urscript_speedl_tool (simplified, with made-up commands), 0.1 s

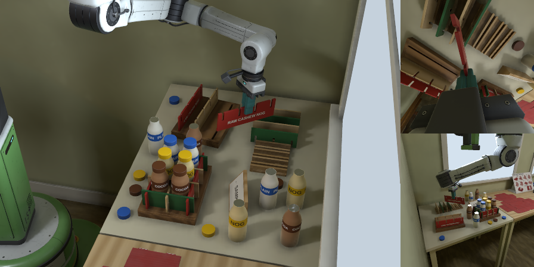R 150 1064 1449, -6 100 -2, 47 1 -88, 5. Base. Camera 2029, 0 63 78, 100 0 0

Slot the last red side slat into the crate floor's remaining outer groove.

speedl(in_tool([0.003, -0.128, 0.000, 0.02, -0.05, -0.68]), a=5)
rq_move(255)
set_base([0.000, 0.000, 0.00])
